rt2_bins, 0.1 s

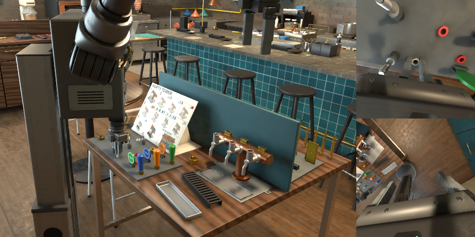R 435 -340 690, 0 0 -100, 0 -100 0, 110. L 94 460 26, 0 0 -100, 47 -88 0, 19. Base. Camera 140 -1113 817, 14 92 -36, 99 -15 2

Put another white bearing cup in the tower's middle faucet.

0 128 128 128 128 128 128 0 128 128 132 128 128 128 220 128 128 128
